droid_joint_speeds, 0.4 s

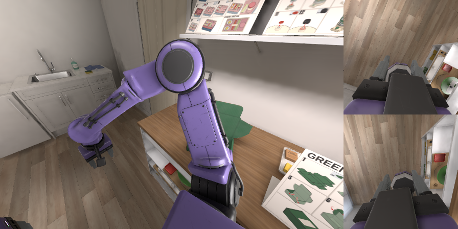R joints 157 13 21 112 -20 -51 60, 500 -167 171, 21 -1 -98, -17 -98 -3, 60. L joints 108 43 82 118 -66 -99 105, 485 111 166, 34 0 -94, -1 -100 0, 60. Torso joints 747. Base. Head -59 36. Camera 96 -75 619, 42 -69 -59, -86 -52 0

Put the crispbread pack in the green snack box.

[0.00, 0.00, 0.00, 0.00, 0.00, 0.00, 0.00, 0.36, 0.00, 0.00, 0.00, 0.00, 0.00, 0.00, 0.00, 0.36, 0.000, -0.166, 0.020, -0.609, 0.00, 0.00]
